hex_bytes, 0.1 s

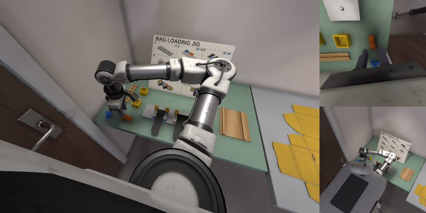R -178 475 322, -1 100 0, -8 -1 -100, 30. Base. Camera 1370, 0 81 59, 100 0 0

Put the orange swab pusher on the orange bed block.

8077F786880080080FB3D800800800
